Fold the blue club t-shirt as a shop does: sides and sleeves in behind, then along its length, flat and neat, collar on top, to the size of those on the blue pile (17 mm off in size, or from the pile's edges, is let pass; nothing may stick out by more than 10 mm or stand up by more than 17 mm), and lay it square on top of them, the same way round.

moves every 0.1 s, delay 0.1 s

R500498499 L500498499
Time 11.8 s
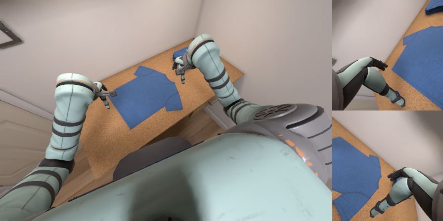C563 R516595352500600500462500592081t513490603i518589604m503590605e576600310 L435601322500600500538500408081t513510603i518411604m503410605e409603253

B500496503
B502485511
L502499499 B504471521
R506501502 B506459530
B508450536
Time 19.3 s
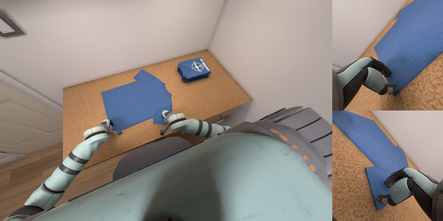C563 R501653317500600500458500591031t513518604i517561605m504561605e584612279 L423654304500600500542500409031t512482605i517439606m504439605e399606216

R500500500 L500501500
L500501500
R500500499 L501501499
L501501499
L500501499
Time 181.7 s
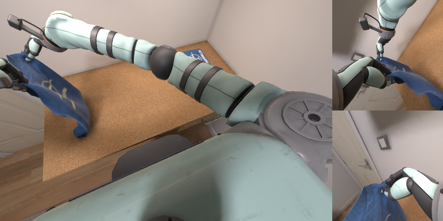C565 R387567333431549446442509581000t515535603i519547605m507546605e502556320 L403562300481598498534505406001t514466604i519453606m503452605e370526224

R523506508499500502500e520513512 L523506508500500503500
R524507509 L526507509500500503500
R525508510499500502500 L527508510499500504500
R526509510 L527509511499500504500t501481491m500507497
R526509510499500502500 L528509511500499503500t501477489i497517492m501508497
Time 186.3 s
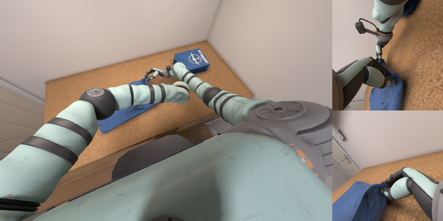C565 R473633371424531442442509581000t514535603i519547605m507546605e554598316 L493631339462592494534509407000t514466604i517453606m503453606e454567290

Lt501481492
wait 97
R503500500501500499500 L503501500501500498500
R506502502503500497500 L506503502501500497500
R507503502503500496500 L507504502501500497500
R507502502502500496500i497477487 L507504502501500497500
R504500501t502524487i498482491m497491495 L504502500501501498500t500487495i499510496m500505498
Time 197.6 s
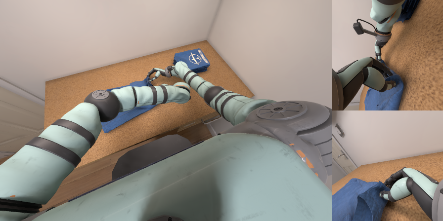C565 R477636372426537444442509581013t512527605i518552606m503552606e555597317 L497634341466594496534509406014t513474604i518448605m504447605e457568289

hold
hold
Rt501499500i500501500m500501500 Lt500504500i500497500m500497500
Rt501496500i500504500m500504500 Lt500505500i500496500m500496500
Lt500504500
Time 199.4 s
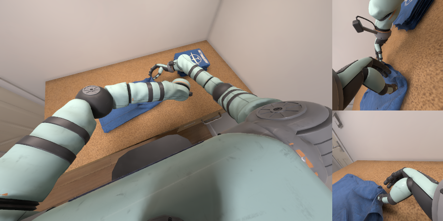C565 R483631375434553447443509581029t513519605i518560606m503560606e565594319 L500628343478597501534508407030t512482604i518439605m503439605e452566291

R502495500502500498500t500499500 L498491498501500498500t501501500i500499500
R501495499501500498500 L493488497501500498500
R501494499501500498500 L490482496501500497500t500502500i500498500m501498500
R501492499502501497500 L486476494501500496500t500502500
R502490499503501496500t500499500i500501500m500501500 L481473492501499496500t500502500
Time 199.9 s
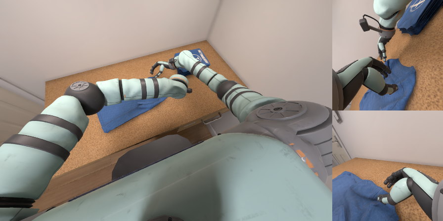C565 R485628376437559450443509582031t513518605i518561606m503561606e568591320 L498622342483599503535509407032t513483604i518438605m503438605e446563292

R503488499504501496500 L475471490501499496500e466484502
R503487499504501495500t500499500 L471472488501499496500t500502500i500499500m500499500e461483500
R504487499504501494500t500499500 L466476485501499496500t500501500e458486496
R504486498505501493500t500499500i500501500m500501500 L463481483500499496500t500501500
R504484497505501493500t500499500 L461486482499499496500
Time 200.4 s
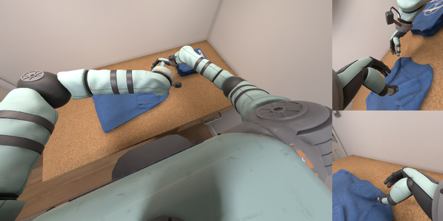C565 R487623376442568455446508583033t512517605i518562606m503562606e574587321 L484607337492600506537508407036t513485604i518436605m504436605e425555292

R505484497505501493500t500499500e512484506 L461491481499499496500t500501500i499499500m500499500
R505485496505501493500t500498500m500501500 L460494481499499497500
R505486495505502493500i500501500 L460497480499499497500t500501500
R505486494506502493500m500501500 L460499480500499497500
R504486493506501492500 L460501480500499497500t500501500i500499500m500499500
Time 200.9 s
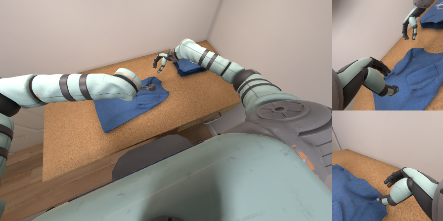C565 R490616375451579464449507586036t512515605i518563606m503563606e581580324 L463603327499600505538505408038t512486604i517436605m504435605e401552282

R504487492505501492500i500501499m500501499 L460502479500499497500
R504488491505501493500t500499499m500501499 L460502479500499497500t500501500
R504488490505501493500t500498500i500502500m500502500 L461503480500499498500
R504488490505501493500m500502500 L461503480500499498500t500501500i500499500m500499500
R505489489505501492500 L461504480500499498500
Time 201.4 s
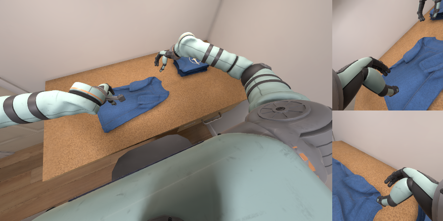C565 R493610372462589475452505588038t512514604i518565605m503565605e586574325 L442604316505600506540504408040t512487604i517435605m504434605e381553262

R504490488505502492500t501499500i500501500m500501500 L461504481500499498500
R504490488505502493500 L461504480500499497500
R504490488505501493500i500501500m500501500 L462505480500499497500t500501500i500499500m500499500
R504492488504501494500t500499500 L462505480500500498500
R503493489504501495500i500501500m500501500 L463505481500500498500
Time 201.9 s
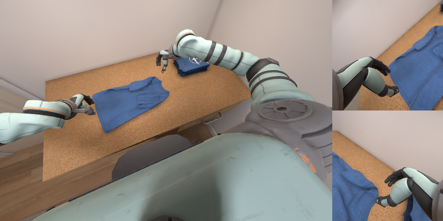C565 R496605366474595485456502590042t513512605i518566606m503566605e588569326 L421607305511599507542502409041t512487604i517434605m504433605e369548235

R503494490503500495500 L466505483500499498500
R503495491503500496500t500499500 L470504484500499498500
R502496493502501497500 L475503487500499498500
R502497494501501497500 L481502490t501501500
R502497496501500498500 L488501493500500499500
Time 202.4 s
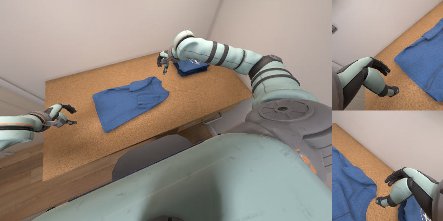C565 R497603362482598491457500590043t513511605i518567606m503567605e588567327 L403610297515599507543500410042t512488604i517433605m504433605e368539215

R501498498501500499500 L493500495
hold
R501498499 L500499499
R501498499
hold
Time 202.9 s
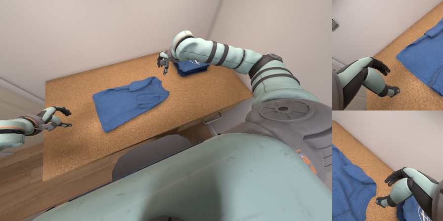C565 R498602361484598493457500590044t513511605i518567606m503567605e588566327 L399611294516599507543500410043t513489604i517433605m504433605e368537211

hold
hold
R501499500 L501498500
R502499500 L502498501
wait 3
R499499499
R496501498t500501500
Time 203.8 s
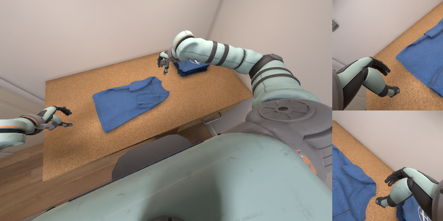C565 R498603361484598493457500590044t513511605i518567606m503567605e588566327 L399611295516599507543500410043t513489604i517433605m504433605e368537212

R492502497501499499500
R489504496i500499500
R484506495501498499500m500499500
R480508494502498498500t500502500i500498500m500498500
R476510493503498498500t500506499i500496499
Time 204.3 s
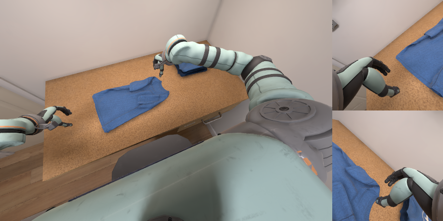C565 R491606359486599494455499589042t513512605i518567606m503567605e583569329 L399611295516599507543500410043t513489604i517433605m504433605e368537212

R473511493503497498500t500502500i500498500m500498500
R473512493502497498500t500505500i500496500m500498500
R473513494502498498500t500500501i500499500m500498500
R473513495503498498500t500504500i500497500
R473513495503497498500t499500500i500499500m500498500
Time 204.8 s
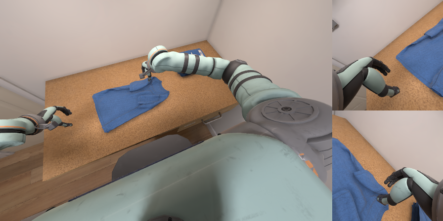C565 R476613356491600498451498587034t513516605i518562605m503564605e568576331 L399611295516599507543500410043t513489604i517433605m504433605e368537212

R473514496503498499500
R474515497503500499500t500500499m500498500
R475516498503500499500t501500500
R475515499503500499500m501500500
R478514499502500499500t500505500i500497500m500499500
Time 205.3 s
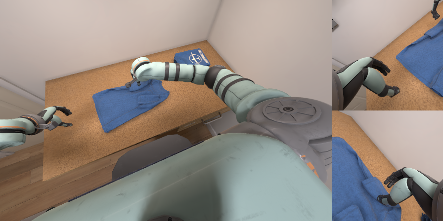C565 R461623355494600502449495586031t513517604i518561605m503561605e552581330 L399611295516599507543500410043t513489604i517433605m504433605e368537212

R481512500502500499500t500502500i500498500
R485510500502500500500t500506499i500496500m500497500
R489507500502500500500t500499500i500501500m500499500
R493504500i500501500
R496501499
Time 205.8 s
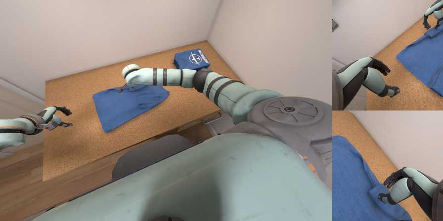C565 R452629355496600506449493586026t513521604i518559605m504559605e541584327 L399611295516599507543500410043t513489604i517433605m504433605e368537212

hold
hold
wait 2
R501501500
R502504500
R502507499
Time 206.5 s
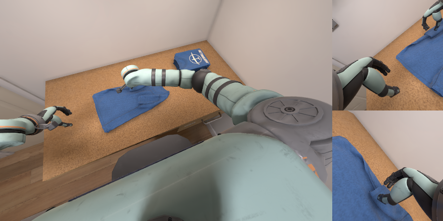C565 R451630356496600506449493586028t513519604i518560605m504560605e540584326 L399611295516598507543500410043t513489604i517433605m504433605e368537212

R502509500501500500500t500499500
R502511501
R502512500i500501500m500501500e499502498
R502512500501500501500e499501498
R502511500
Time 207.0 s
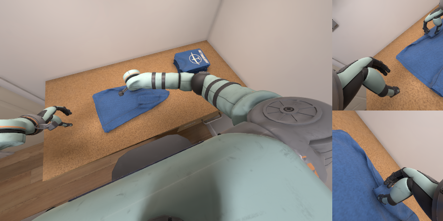C565 R451636356496600507449492586029t513519604i518560605m504560605e539586325 L399611295516598507543500410043t513489604i517433605m504433605e368537212

R502507500
R502504500t500502500i500497500m500498500
R502501499t501508498i500494499m500497499
Rt502521494i499487496m500493498
R503499498t503532487i499480493m500489496
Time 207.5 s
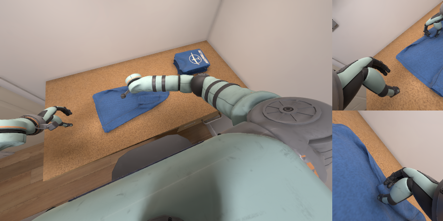C565 R452641356496600507449491586025t513521604i518558605m504559605e540587324 L399611295516598507543500410043t513489604i517433605m504433605e368537212

R503499497t504531485i499480492m500488496
Rt503522488i500484493m500491497
R502499498t504521488i500481492m500493498
R502499498t503521488m501493498
R502499498t503521487i495482491m501491497
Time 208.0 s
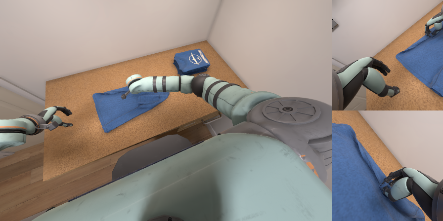C565 R452641355496600507449491586000t514540599i522548603m503549602e540587324 L399611295516598507543500410043t513489604i517433605m504433605e368537212

R503499498t506522487i499479490m501490497
R503498497
Rt505523486i498479490m500489496
Rt505524485i497478489m500488495
R501499499
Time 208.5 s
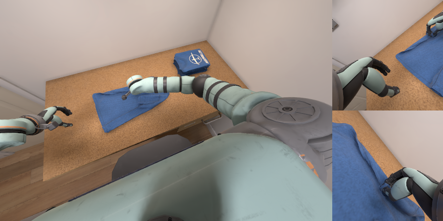C565 R453641354496600507449491586000t512539600i519548604m503549604e541588324 L399611295516598507543500410043t513489604i517433605m504433605e368537212

Rt505525485
Rt505526484i497478488
Ri497477488m501488494
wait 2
R502497500
R502495500t506527483m500487494
R502492500
R503489500
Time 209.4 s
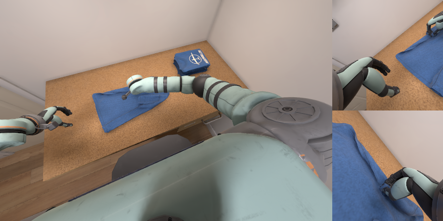C565 R453640354496600507449491586000t512539601i519548605m503548604e541588324 L399611295516598507543500410043t513489604i517433605m504433605e368537212

R503488501i497476487
R504487502
R504487501
R503489500
R502492500
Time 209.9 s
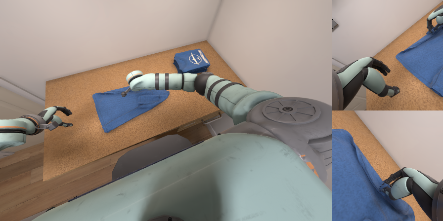C565 R454634355496600507449491586000t512539601i519548605m501546604e543586326 L399611295516598507543500410043t513489604i517433605m504433605e368537212

R501494500
R501496500
hold
R502498500
hold
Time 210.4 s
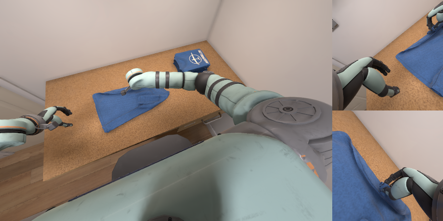C565 R455632355496600507449491586000t512539601i519548605m501546604e543586326 L399611295516598507543500410043t513489604i517433605m504433605e368537212

hold
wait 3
R501498500 L503499500
L505499501
R502496501500498500500 L508499502
R502495501500497500500 L510499503500501501500
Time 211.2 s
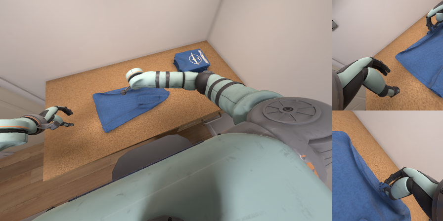C565 R455632356496600507449491586000t512539601i519548605m501546604e544585326 L400612296516599507543500410043t513489604i517433605m504433605e368538213

R503494502500497500500 L513500505500502501500
R503493503500496501500 L518500506499502501500t500499500e499506518
R503492503500495501500 L521500507499502501500m500501500e500509521
R503491504500494500500 L524501509499502501500m499500500
R504490505500493500500e505488508 L527502511499503501500t500495500i500503500m500501500
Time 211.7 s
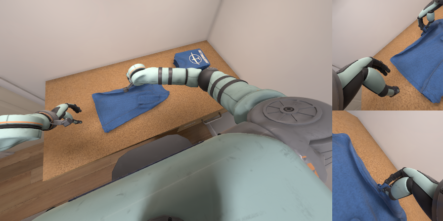C565 R456629357495600507442491581000t512539601i519548605m501546604e546583328 L409612299514599505540499408042t513488604i517433605m504433605e368542220

R504489506500492500500 L529502512499503501500t500498500i500502500m500502500
R504488507500492500500 L531502513499503501500t500493499i500504500
R505489507500492500500 L532503514499504502500t499500500i500501500
R504489507500491500500 L532504515499504502500
R504488507500491500500 L531504516499504501500t500501500
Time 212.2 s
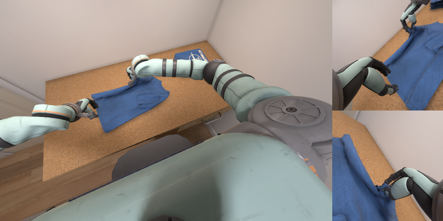C565 R457624361494600506430491571000t512540601i519548605m501546604e550577332 L425615306512599502533498406035t513484604i517437605m504435605e370552236

R505489508500491501500i497475487 L530505516499504501500t500501500m500501500
R505489509500491501500 L530505517499503502500t500499500i500501500m500502500e516512534
R504490509500491500500 L529505518499503502500t500495500i500503500e519510534
R504491509500491500500t506528482m503489494 L528506519499504501500t500499500i500501500e520510530
R504491509500491500500i498475486 L527507519500504501500t500496500i500502500m500502500
